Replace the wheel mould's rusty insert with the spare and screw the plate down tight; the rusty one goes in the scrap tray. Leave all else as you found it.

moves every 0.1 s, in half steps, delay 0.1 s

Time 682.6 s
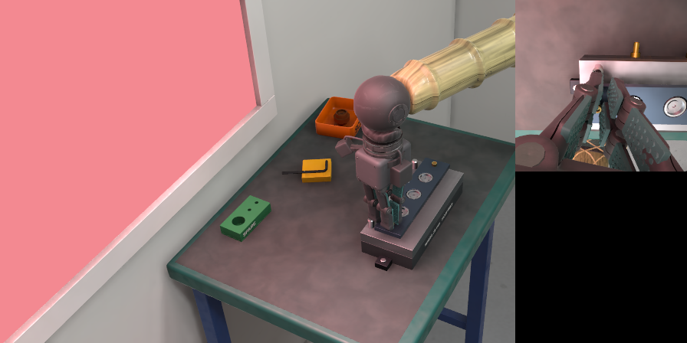C538 R526715478500600500588500548008e635657530

R513500503502602499500
R512500499500602500500
R512500497499600498500
R511500495499600498500
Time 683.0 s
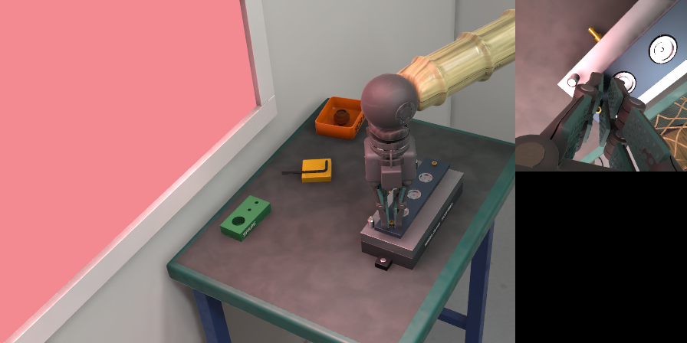C538 R529715478500600500596500472008e639650528

R511500493502600499500
R508500490500600500500
R507500488500600500500
R505500486500602500500
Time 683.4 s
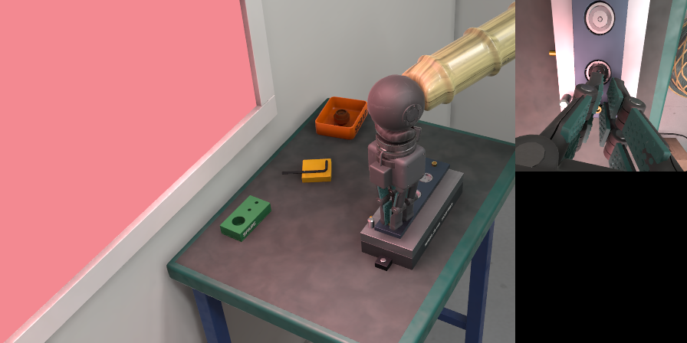C538 R531715476500600500550500413008e640641524

R503500487499604498500
R498500486499604498500
R496500487500604500500
R494500487501606502500
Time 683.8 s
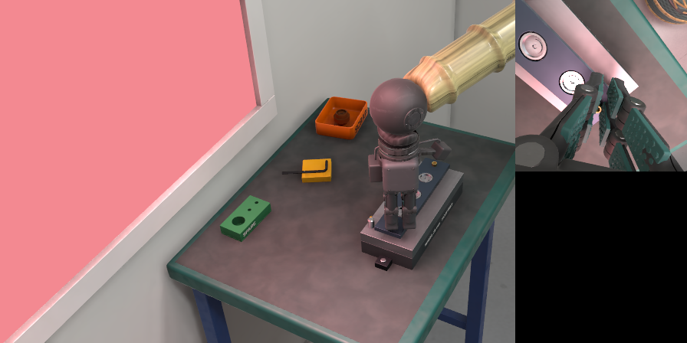C538 R531715473501600500474500404008e640631518

R492500488500610500500
R489500491500610500500
R488500493500610500500
R486500495500610500500
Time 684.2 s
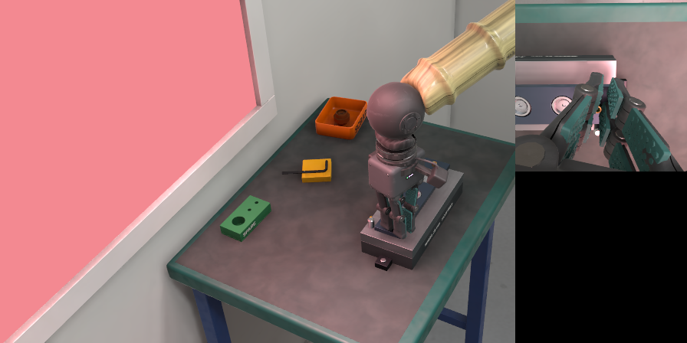C538 R530716471501600500411500455008e637620507

R485500498502610499500
R487500499502588499510
R494500500502546501500
hold
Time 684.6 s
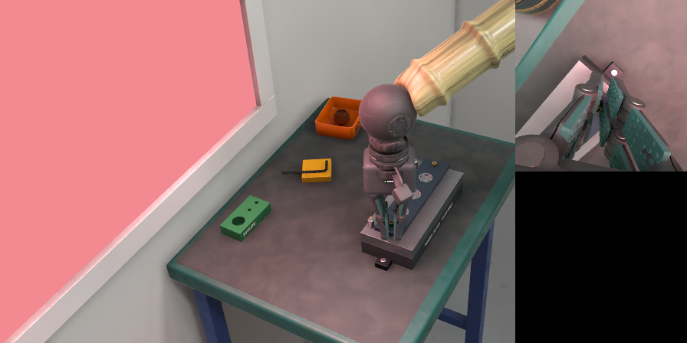C538 R527716470501600500403501524019e635612498

hold
hold
hold
hold
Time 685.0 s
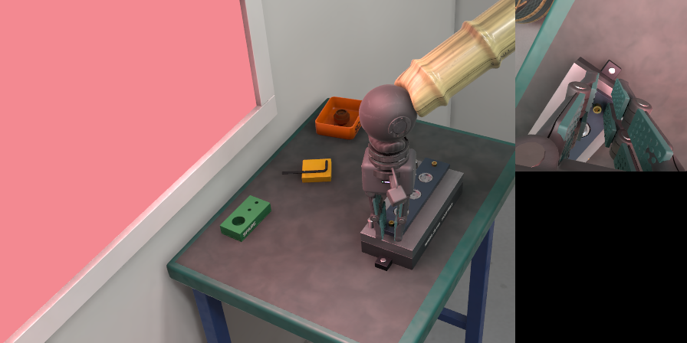C538 R527716470500600500403500526019e635612497

R506500500500454500500
R512500499500406500500
R515500502499392498500
R514500505499390498500
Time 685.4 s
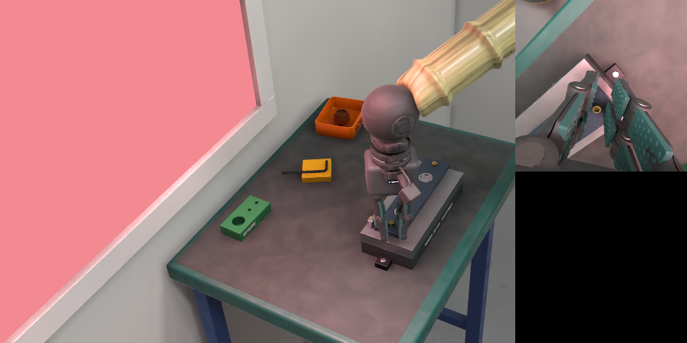C538 R529716471500600501402500481019e637619506

R510500506500390500500
R509502510500392500500
R510500512500392500500
R505500511499394498500
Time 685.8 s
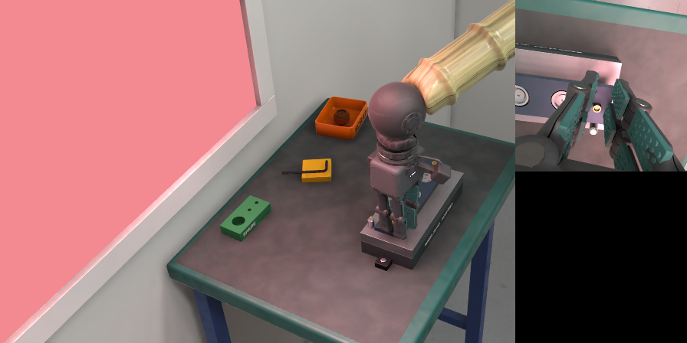C538 R531715472500600501448501414019e640630517

R503500512499396498500
R499502511500396500500
R497500511500396500500
R495500512499396498500
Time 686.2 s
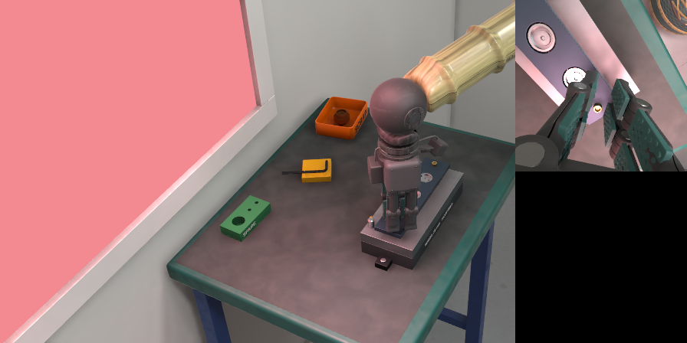C538 R531715475500600501525501403019e640640524

R492502510499398498500
R490502509500400500500
R491500507500400500500
R489500505500400500500e490542515
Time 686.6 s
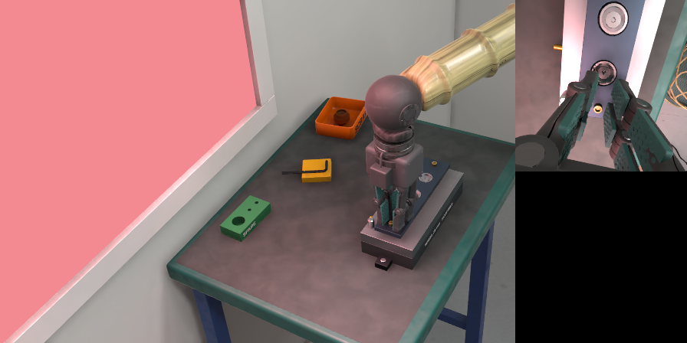C538 R530715478500600501586500449019e639649528

R486500502500400500500e487542512
R487500499500396500500
R489500497500396500500
R488500493500396500500
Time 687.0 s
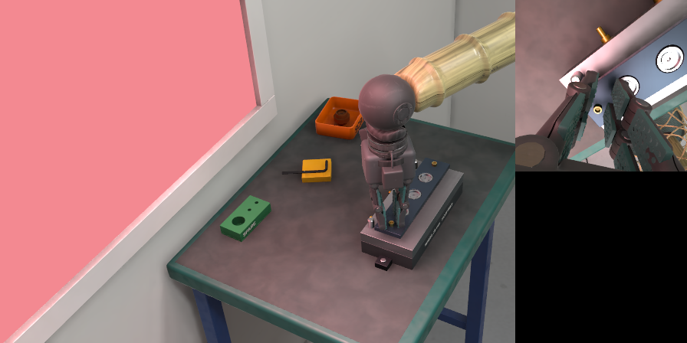C538 R527715478500600500597500525019e636657530

R488502493500396500500
R489500491500396500500
R492500488500396500500
R496498487500396500500
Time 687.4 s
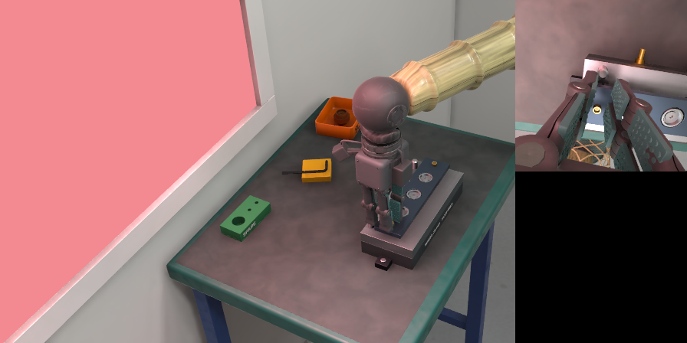C538 R525715476500600500550500587019e632663530

R496500487500402500481e486526502
R498500492500436500500e490522503
R499502496500476500500
hold
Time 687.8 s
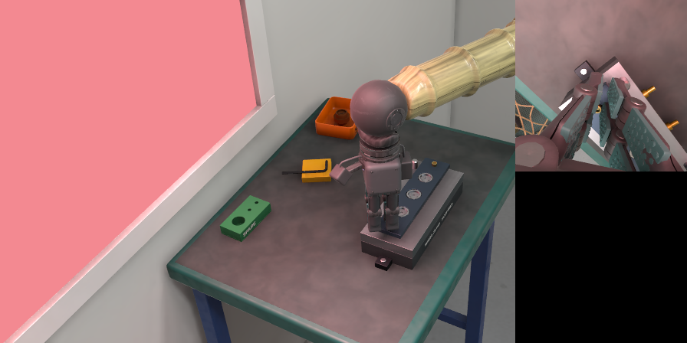C538 R524715474500600500494500600009e630667531

R500502500500506500500
R501502504500542500500
R503502510500582500500
R505502511502600499500
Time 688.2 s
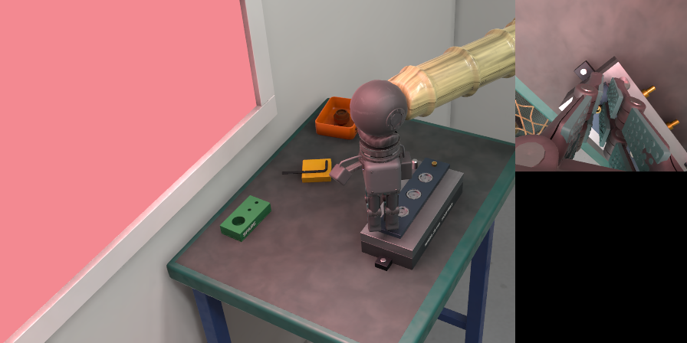C538 R524715475500600500515500599008e631665531

R507502511502604499500
R509502510502604499500
R510502508500604500500e514476498
R512502505500606500500e516476498
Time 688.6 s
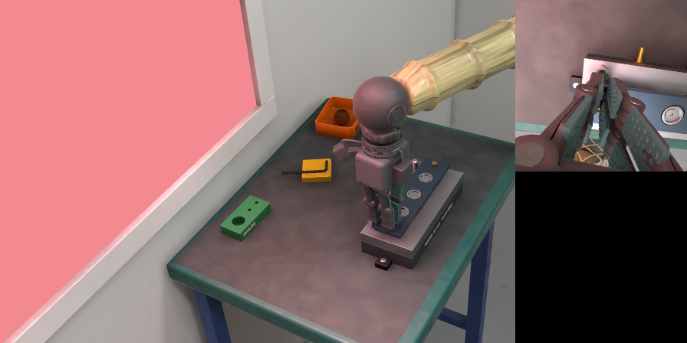C538 R526715477500600500581500559008e635658530

R513502503500604500500e515472496
R513502501502604499500
R512502499499602498500
R512502497499600498500
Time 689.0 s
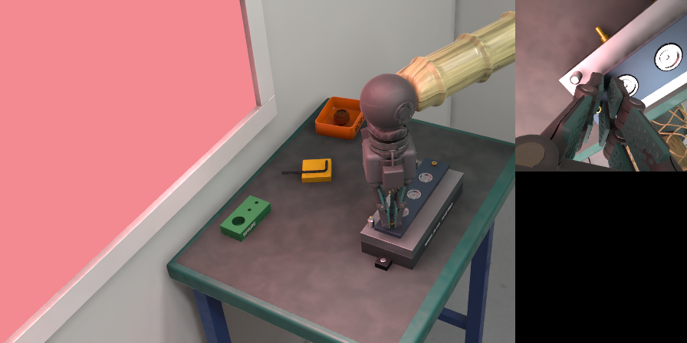C538 R529715478500600500599500483008e638652529

R511502493500600500500
R510502491502598499500
R508502490501598498500
R505502488499600498500
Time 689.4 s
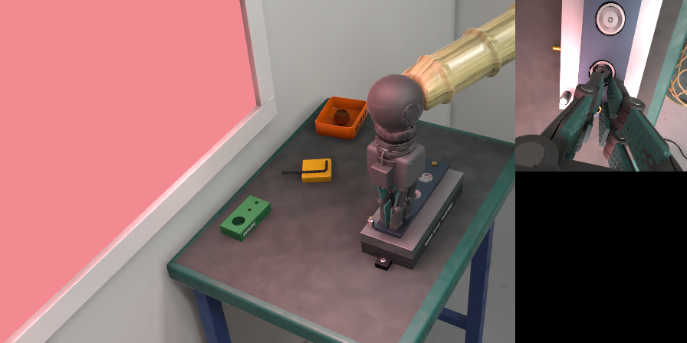C538 R531715477500600501559501420008e640643525

R503502487500602500500
R501502487500604500500e497462476
R498502486500604500500
R496502487500604500500
